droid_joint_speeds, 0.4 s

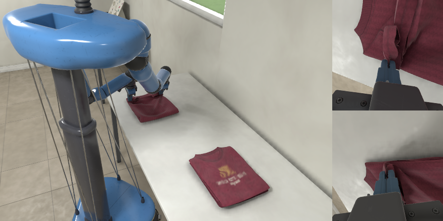R joints -16 37 49 14 -69 49, 666 8 51, 22 30 -93, -54 -75 -37, 5. L joints -19 3 101 -15 -99 -20, 468 146 52, 16 22 -96, -55 -79 -27, 3. Torso joints 723. Base. Camera -792 -873 1050, 72 41 -56, 50 -86 2

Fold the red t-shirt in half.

[0.00, 0.01, -0.04, 0.00, 0.02, 0.00, 1.00, 0.01, 0.00, -0.01, 0.00, 0.01, -0.01, 0.94, 0.000, 0.000, 0.000, 0.000]
